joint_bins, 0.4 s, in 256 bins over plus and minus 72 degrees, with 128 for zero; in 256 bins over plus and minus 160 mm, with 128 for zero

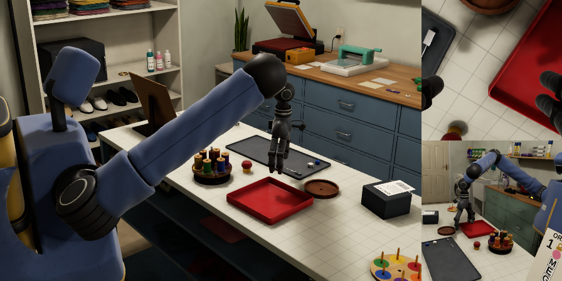R joints 123 7 -119 83 -72 36 -61, 825 57 101, -2 -2 -100, -72 -69 3, 111, tips 0 -68 177, 15 65 178, -15 65 178. Torso joints 462. Camera -105 -1404 899, 38 84 -38, 91 -41 -2

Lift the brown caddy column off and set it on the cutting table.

133 124 133 137 130 131 156 142 128 135 128 128 117 128 128 117 128 127
